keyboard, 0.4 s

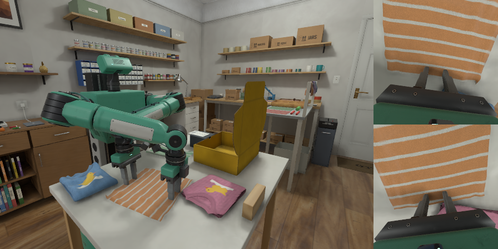R -44 387 544, -5 100 3, 43 0 90, 35. L -228 387 631, 8 100 -4, -44 0 -90, 35. Base. Camera 401, 0 25 97, 100 0 0

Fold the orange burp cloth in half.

R> f2 x3 L> f1 x3
